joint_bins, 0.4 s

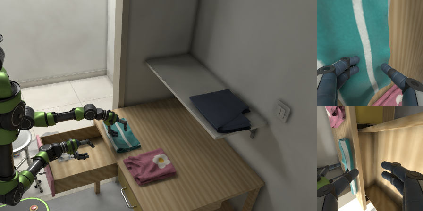R joints -50 -17 99 77 48 104, 474 -7 769, 82 4 -57, -57 -3 -82, 47, tips 0 -33 146, 12 32 147, -12 32 147. L joints -14 11 87 9 -27 170, 693 63 789, 51 -14 -85, 80 -28 53, 44, tips 0 31 145, 12 -30 147, -12 -30 146. Torso joints 547. Base. Camera 53 -1356 2104, 43 69 -58, 88 -46 10

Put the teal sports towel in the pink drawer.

128 128 128 128 128 128 96 128 128 128 128 128 128 128 128 128 126 119 142 126 119 129 98 128 128 128 128 128 128 128 128 128 128 128 128 128
